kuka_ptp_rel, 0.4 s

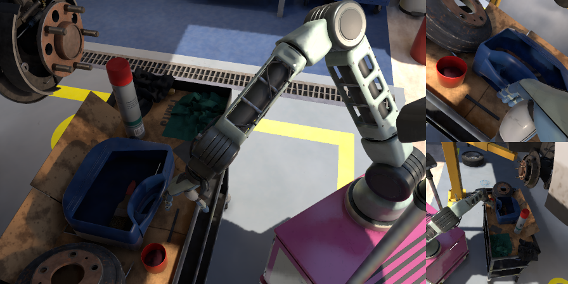R joints -15 37 80 107 -62 52 76, 447 513 881, -24 -3 -97, 67 72 -19, 81, tips 13 -10 103, 18 89 104, 3 90 105, -11 90 102, -23 87 86. Camera 20 681 1705, 54 -32 -78, -52 -85 -1

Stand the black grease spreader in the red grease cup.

PTP_REL {A1 3.55, A2 -4.75, A3 -1.51, A4 5.27, A5 -9.23, A6 -10.81, A7 8.14}
